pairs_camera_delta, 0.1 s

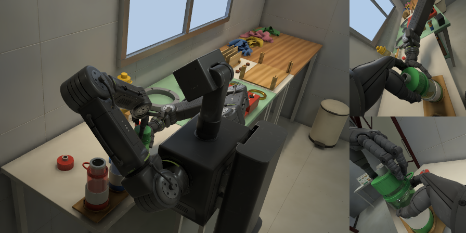R -127 105 1374, -5 76 -65, -99 -12 -6, 61, tips 11 3 104, 20 76 105, 5 76 105, -8 36 47, -18 35 43. L -118 53 1332, -13 85 50, -8 50 -86, 68, tips 13 1 104, 20 -79 105, 6 -79 105, -9 -34 54, -18 -33 48. Base. Camera 1736, 13 -85 -51

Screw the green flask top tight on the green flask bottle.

R: position x=+0 y=+0 z=+0 rotation rx=+0.1 ry=+0.0 rz=+0.1 grip=-15 thumb thumb_x=+2 thumb_y=+32 thumb_z=-5 index index_x=-1 index_y=-17 index_z=-1 middle middle_x=+0 middle_y=-15 middle_z=-2 ring ring_x=+0 ring_y=+0 ring_z=+0 little little_x=+0 little_y=+0 little_z=+0 | L: position x=-1 y=-1 z=+1 rotation rx=+4.9 ry=-28.5 rz=-16.9 grip=-1 thumb thumb_x=-1 thumb_y=-1 thumb_z=+0 index index_x=+0 index_y=+0 index_z=+0 middle middle_x=+0 middle_y=+0 middle_z=+0 ring ring_x=+0 ring_y=+0 ring_z=+2 little little_x=+1 little_y=+0 little_z=+0 | base forward=+0 left=+0 turn_left=+0.0
